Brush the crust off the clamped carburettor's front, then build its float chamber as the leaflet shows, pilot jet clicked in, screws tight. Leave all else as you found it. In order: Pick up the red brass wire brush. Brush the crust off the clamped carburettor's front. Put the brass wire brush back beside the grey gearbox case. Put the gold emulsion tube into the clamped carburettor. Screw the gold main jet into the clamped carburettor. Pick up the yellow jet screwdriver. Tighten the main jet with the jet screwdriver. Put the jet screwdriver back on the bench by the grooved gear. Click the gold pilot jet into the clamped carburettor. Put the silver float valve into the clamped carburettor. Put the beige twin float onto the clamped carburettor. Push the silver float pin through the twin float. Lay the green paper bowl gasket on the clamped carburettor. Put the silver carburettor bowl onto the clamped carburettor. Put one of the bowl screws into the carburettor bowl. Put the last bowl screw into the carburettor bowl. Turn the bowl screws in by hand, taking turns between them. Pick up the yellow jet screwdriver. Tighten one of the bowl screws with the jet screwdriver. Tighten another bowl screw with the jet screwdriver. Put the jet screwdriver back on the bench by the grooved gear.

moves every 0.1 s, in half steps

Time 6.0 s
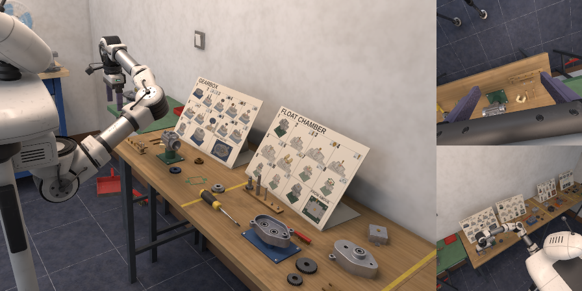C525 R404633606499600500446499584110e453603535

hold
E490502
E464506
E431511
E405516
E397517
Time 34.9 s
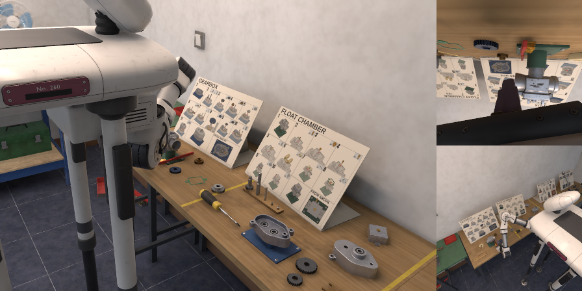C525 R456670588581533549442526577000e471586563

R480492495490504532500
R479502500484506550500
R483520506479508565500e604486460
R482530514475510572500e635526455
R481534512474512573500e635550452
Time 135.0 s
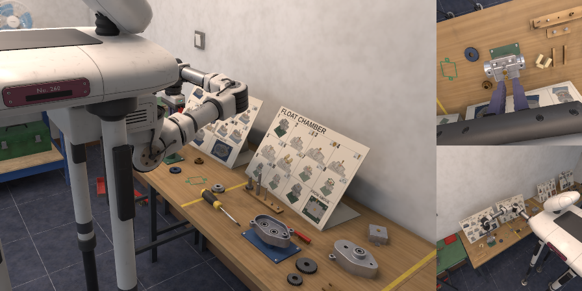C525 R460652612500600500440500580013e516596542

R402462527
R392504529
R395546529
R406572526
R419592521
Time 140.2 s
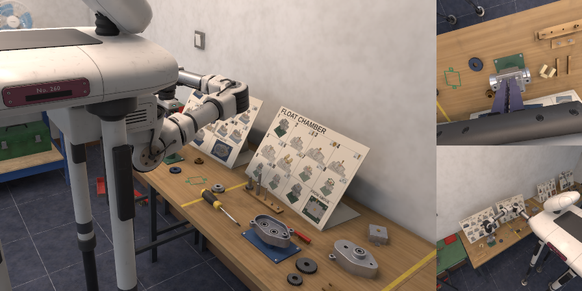C525 R455655606500600500440500580004e518597541

R500512500
R500512500
R499512501
R500512500
R499512499
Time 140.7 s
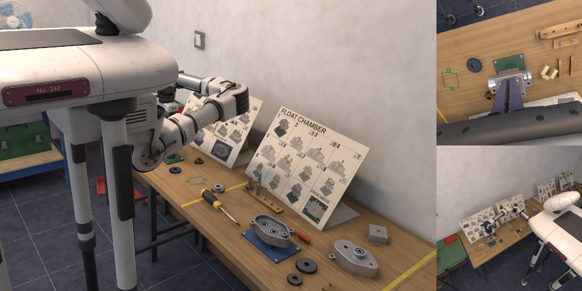C525 R455658606500600500440500580004e518598541

R499512499
R500510500
hold
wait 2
R500500500500500500510
R500500500500500500505
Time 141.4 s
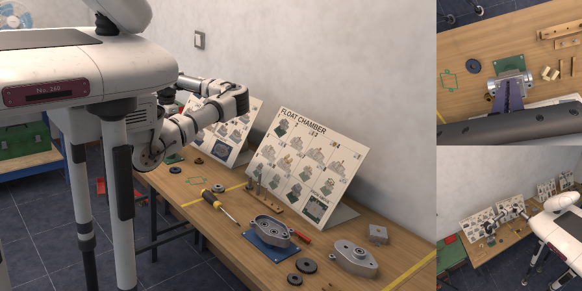C525 R455660606500600500440500580004e518599541

hold
hold
hold
hold
hold
R500472500
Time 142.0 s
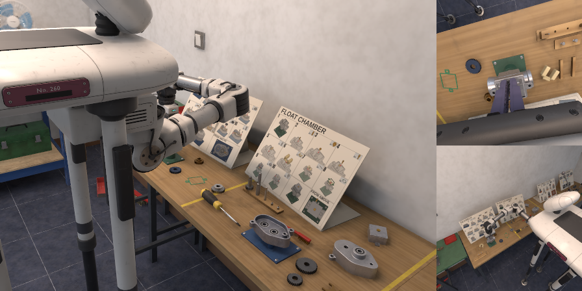C525 R455660606500600500440500580005e518599541

R499446501500504500540
R499424507501520499540
R495420512503540497540
R497452516501560499540
R497470521501570499540
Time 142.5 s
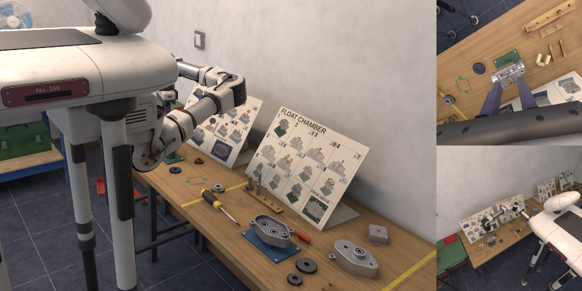C525 R454646608501600500467500594036e515591541

R497476521503576497532
R495478520503576497500
R495484520503574497500
R497492521503574497500
R495494520503574497500
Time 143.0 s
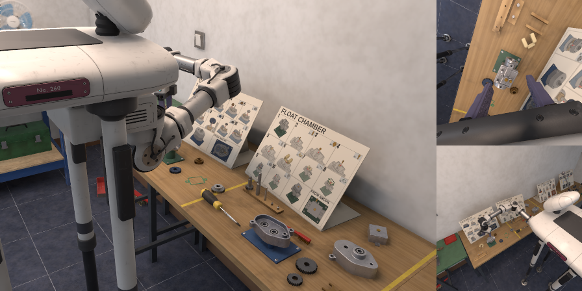C525 R453642613503600500525499597061e510585544

R497496519503576497500
R495500520504576498500
R497504521506576497500e484504515
R495506520506574497500e487518518
R495508520506574497500e485514516
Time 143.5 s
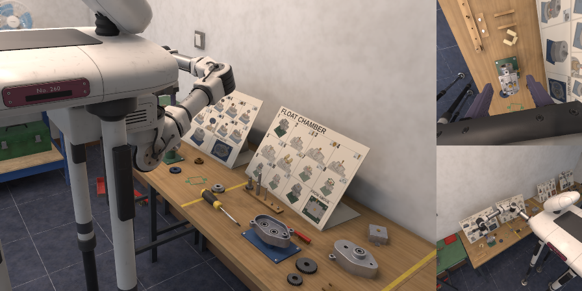C525 R452642619506600500583495556061e505585547

R495512520506574497500
R497514521506576497500
R495516520506576497500
R495518520506574497500
R495522520507574495500
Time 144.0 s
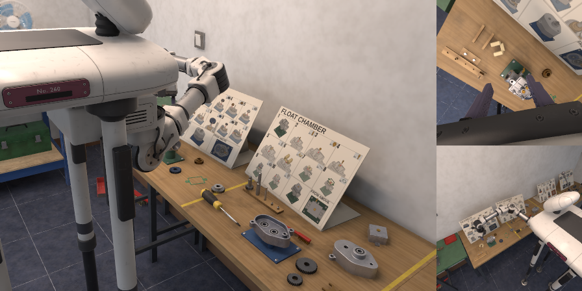C525 R451646624508600500599492494061e500585550

R497524521508574497500
R497528521508574497500
R495530520508574497500
R495534520508576497500
R495536520510576498500
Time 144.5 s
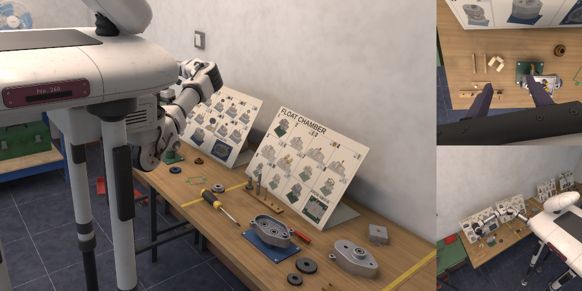C525 R450653628511599500579491439061e495586554

R495542520510574498500
R495546520508574497500
R495552520508574497500
R495556520511574497500
R497560519511566497500
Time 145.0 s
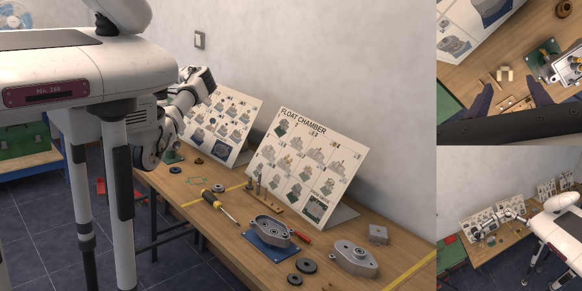C525 R449665634513599500525496403061e489591558

R498562514508554497500
R498560509504532498500
R497554503
R500532500
R501512501
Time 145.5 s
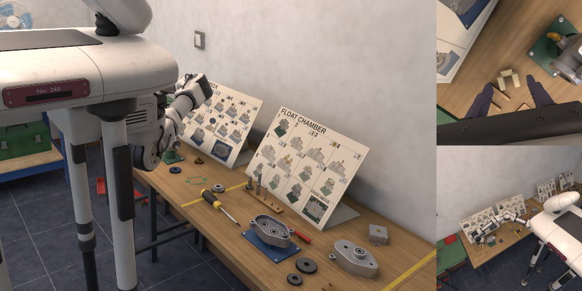C525 R448679636514599500500500400061e487598561

hold
R500500500
hold
R499508501500500500497
R497524503500498500500
R496538504500496500500
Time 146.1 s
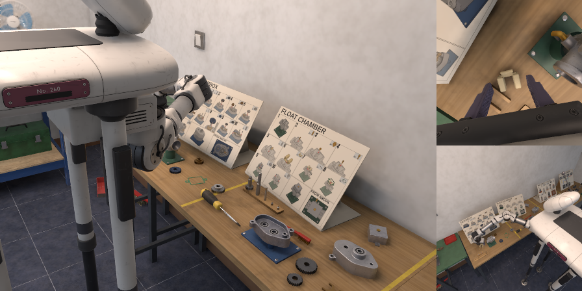C525 R448682636514599500501500400061e486599562

R497540503
R499528501
R500514500501500501497
hold
R500500500500500500497
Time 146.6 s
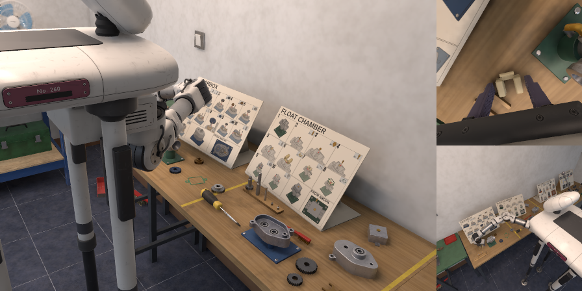C525 R448686636514599501502500400052e486603562

hold
hold
hold
R500500500500500500496
hold
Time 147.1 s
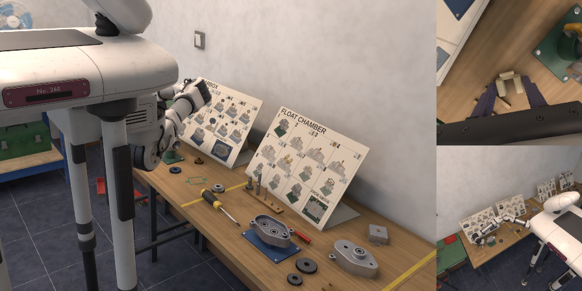C525 R448686636514599500502500400048e486603562

R500500500500500500496
hold
R500500500500500500496
hold
hold
R500500500500500500506
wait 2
R500472500
R501442499500496500500
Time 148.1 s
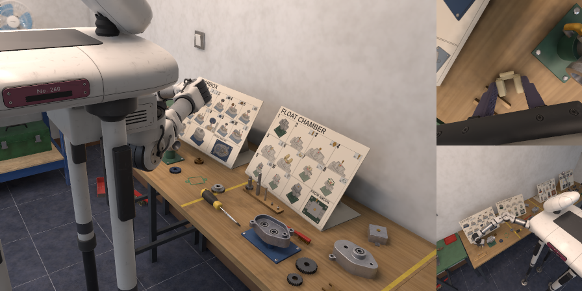C525 R448685636514599500502500400044e486602562

R503422494499480501500
R504426490494460503500
R506430484490442505500
R508432483487430505500
R508436480487424505500
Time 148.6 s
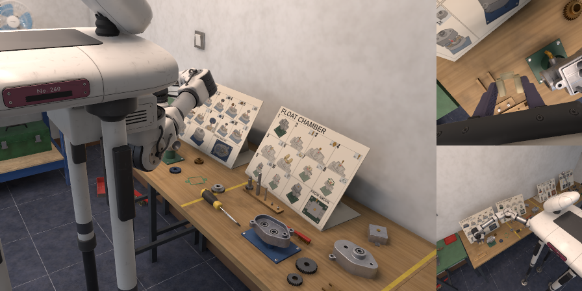C525 R449667634511599500538496408044e491593558

R506442481489424506500
R509450481492424506500
R508454480492422506500
R508460480492422506500
R506462481490422508500
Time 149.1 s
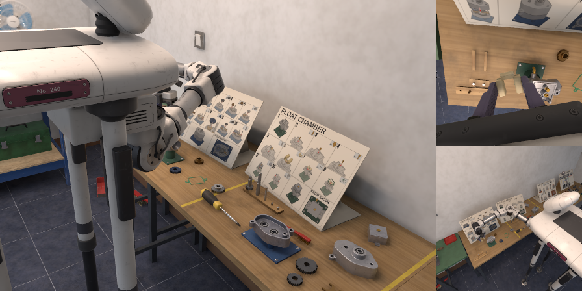C525 R451654628507600499588493453044e497588554

R508466480492424506500
R508468480493422507500
R508472480495422509500
R508476480495422509500
R508480480496424507500
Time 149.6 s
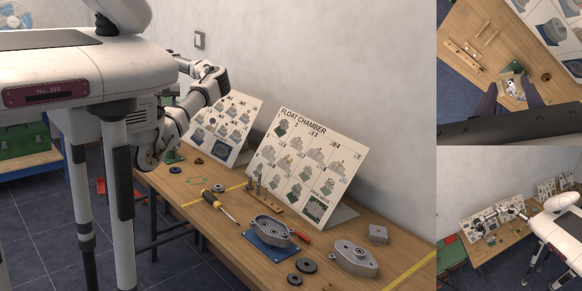C525 R453646623502600497598499518044e502588550

R508482480496422507500
R509484481498422509500
R506488481498422509500
R508492480499424510500
R508494480499422510500
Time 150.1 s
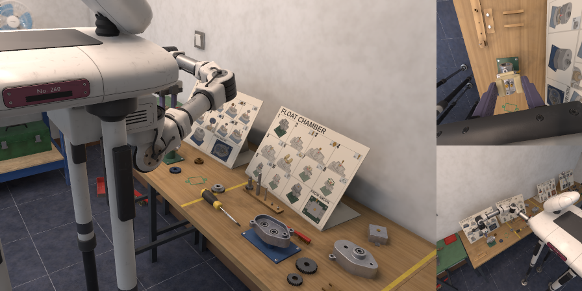C525 R454642618498600495565505576044e508590547

R509498481499422510500
R508500480500422508500
R508504480502424510500
R508510480502424510500
R506516481502424510500
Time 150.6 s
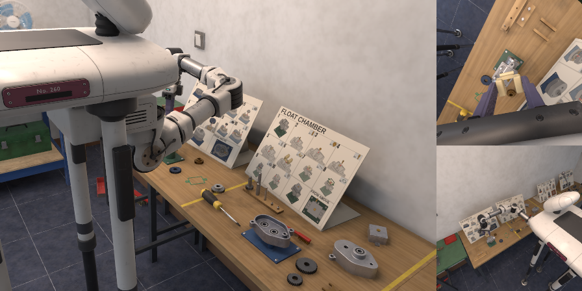C525 R456642614494600494509507599044e513595544

R506522481503422511500
R506524481503422511500
R508528483503428511500
R505536486503448508500
R504540490502470504500
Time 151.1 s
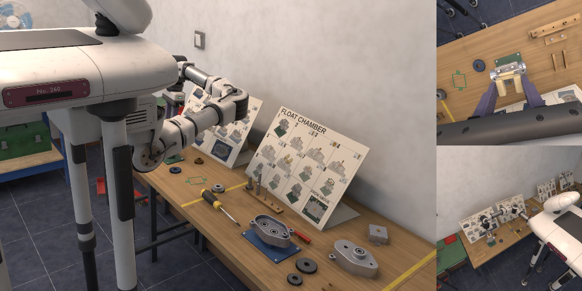C525 R458649609489599492444501583044e518604542

R501528496501488501500
hold
R500502500500500500500
hold
R500500500
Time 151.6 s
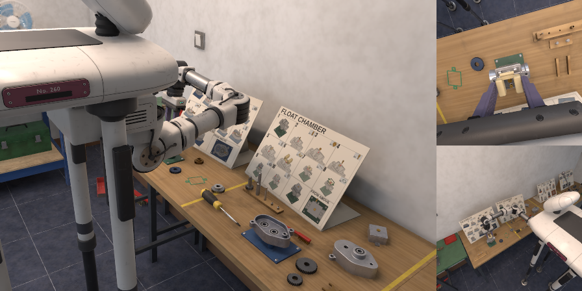C525 R458653608489599492440500580044e519606541

R501506501
R501516501
R501520501
R500512500
hold
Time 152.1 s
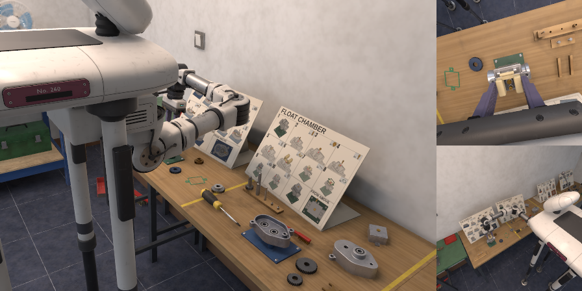C525 R459656609489599491440500580044e519607541

hold
hold
R500502500
R500506500
R500510500
R500512500
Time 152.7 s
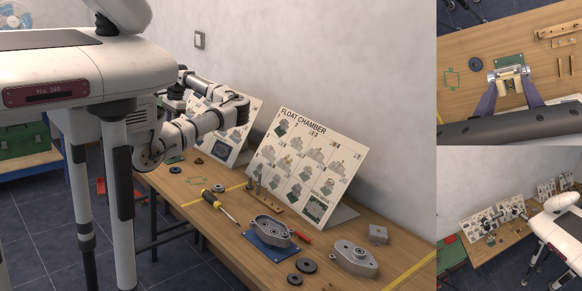C525 R459657609489599492440500580044e519608541

R500512500
R500512500
R500500500
hold
hold
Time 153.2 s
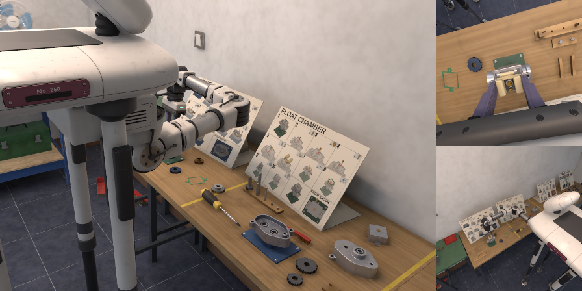C525 R459658609489599492440500580044e519608541

hold
hold
hold
R501502501500498500500
R501502501
R500502503
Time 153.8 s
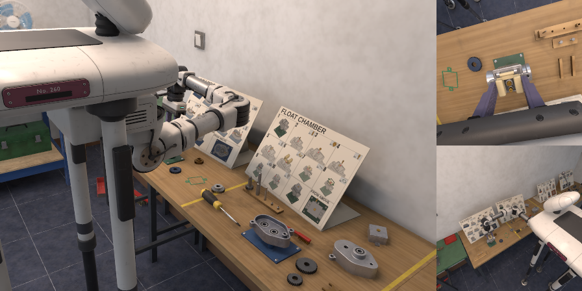C525 R459658609489599491439500579044e519608541

hold
R499502501
R497502500
R499502499
R500502497
hold
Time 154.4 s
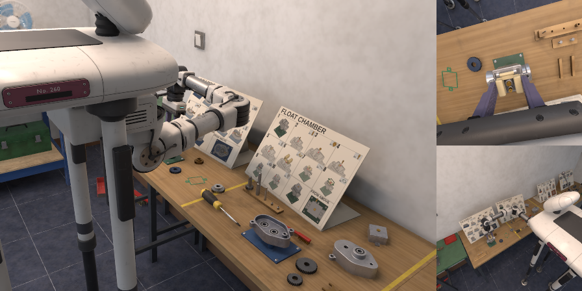C525 R459658609489599492439500579044e519608541

R503502500
hold
R503502503500500500500
R500502503
R497502503
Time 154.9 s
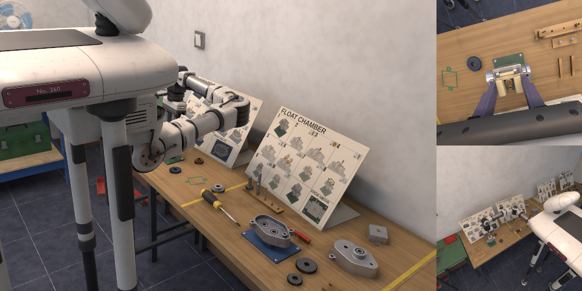C525 R459658609489599492439500579044e519608541

R497502500
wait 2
R500504500
R500508500
R500510500
R500500500
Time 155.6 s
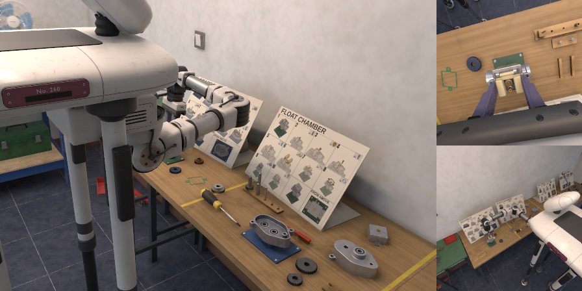C525 R459658609489599492439500579044e519608541

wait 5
R500502500
hold
hold
R497502500
hold
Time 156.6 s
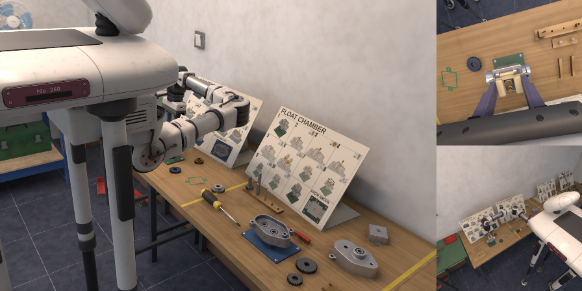C525 R459658609489599492439500579044e519608541

R496502499
R497502497
R498502496
R503502497
R504500498
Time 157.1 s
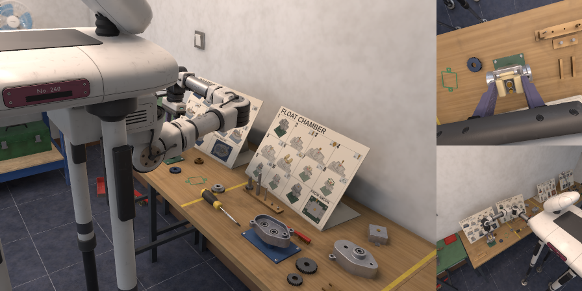C525 R458659608489599492439500579044e519608541

R504500501
R503500503
R502500504
R499500504
R500500503
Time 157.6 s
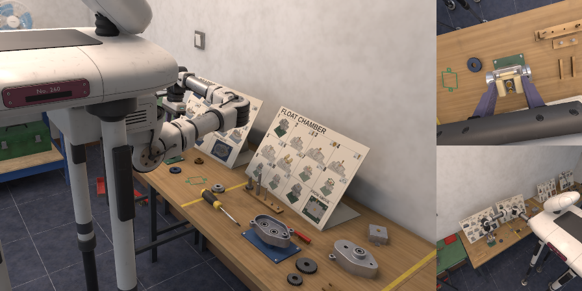C525 R458659609489599491439500579044e519609541

R500500500
R501500499500502500500
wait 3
R501502501
R501504501
R500506500
R500500500
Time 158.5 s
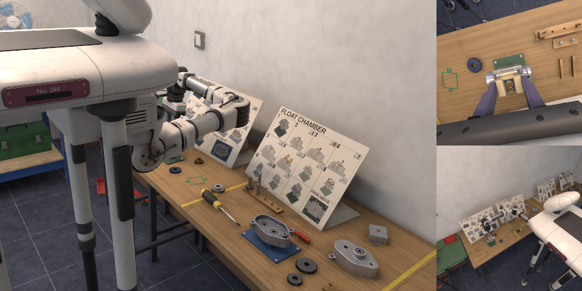C525 R458659608488599492440500580044e519609541

hold
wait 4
R501500501500500500510
hold
hold
hold
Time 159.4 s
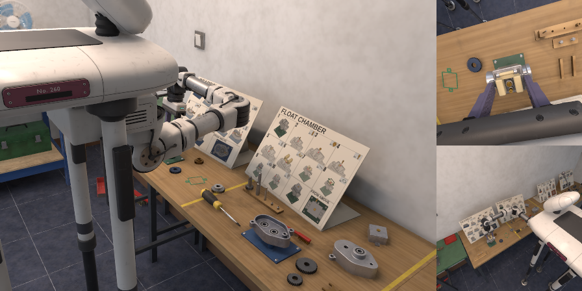C525 R459659609489599491440500580054e519609541

hold
hold
R494474500501500499500
R487452502503502494500
R465456509507514471500
R444482517510526447496
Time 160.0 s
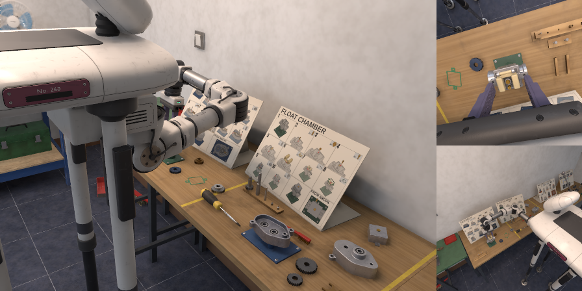C525 R456652609496600494443503582054e516603544

R425508521517532434500
R422524521522534431500
R422540521526532432500
R420550522529530435496e329492566
R422564521532526435500e313502552
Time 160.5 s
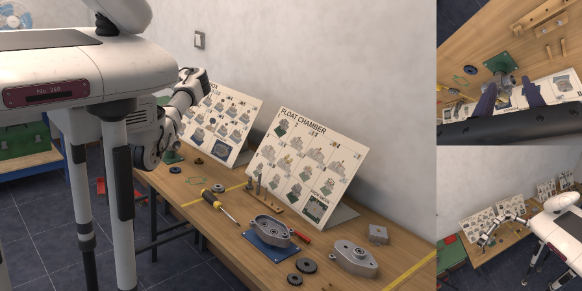C525 R439658614546589503470512595046e481593562

R426568519532522440496e311518536
R447566514525514458500e359538521
R471556506515508478496
R493538502507504493500
R497516500503500497496
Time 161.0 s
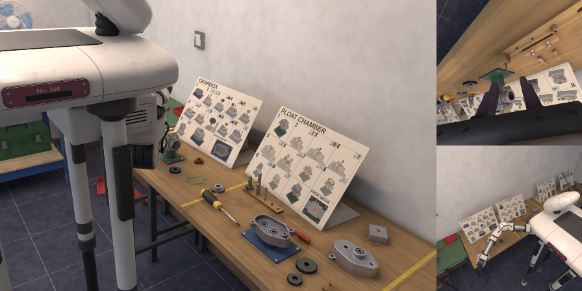C525 R425673617576564509488500599038e451600568

hold
R499500499500498500496
R500500500499500501500
R501500501499500501496
hold
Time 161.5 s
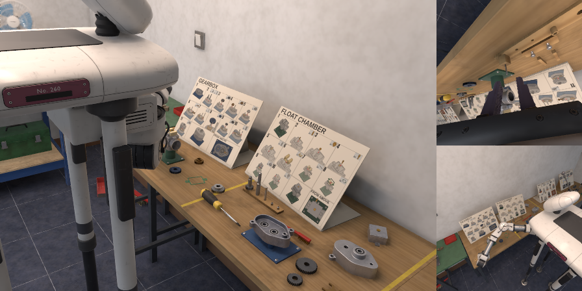C525 R425674617576564510487500599026e451600568

R503508500500500500496
R504522498
R508532500500500500496
R510532501
R511522502500500500496
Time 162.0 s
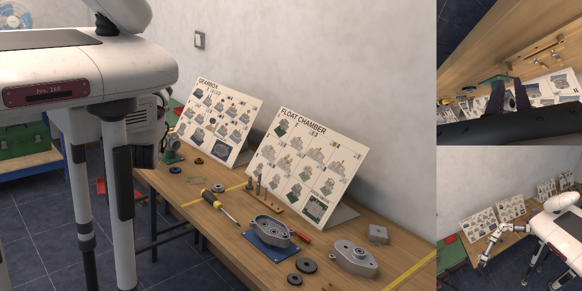C525 R426679617576564510487500599018e451603568

R507512501
hold
hold
hold
R499500499500500500485
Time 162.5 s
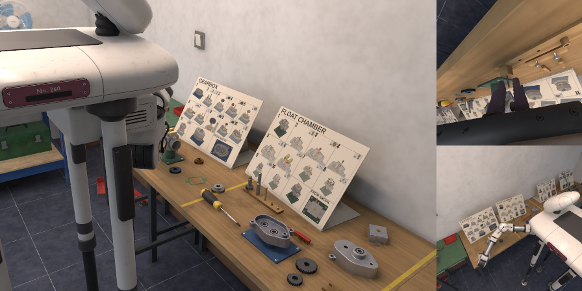C525 R427680618576564510487500599007e452603568

hold
hold
hold
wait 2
R499474501
R500444500
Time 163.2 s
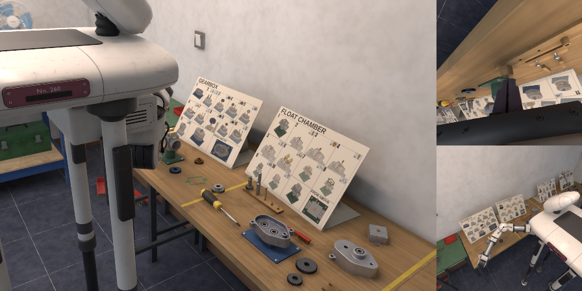C525 R427679617576564510487500599001e452603568

R504412498502502504500
R512398492508504510500
R529408483520510526500
R544432472532516542500
R552458466538520553500
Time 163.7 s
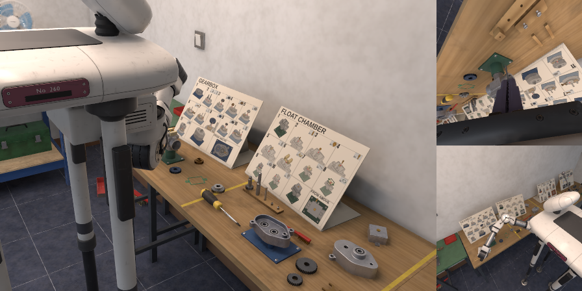C525 R432658614565574515494486599001e468585563

R554472465538524556500e661472441
R551482465535526559500e670518438
R552486466531528561500e669546429
R555492466528528561500e656546415
R554494465527528562500e648550397
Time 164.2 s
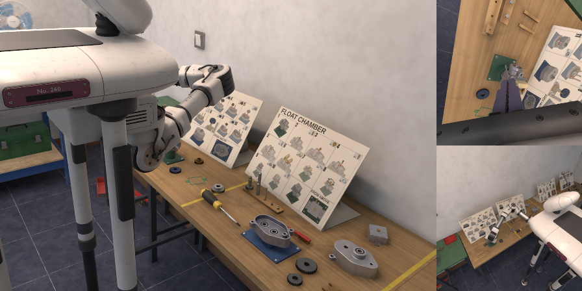C525 R445653606527592530529463588001e508587545

R552498463523528564500e635560384
R551502465520528564500
R551508465516528566500
R551512465513526566500
R551518465510524566500
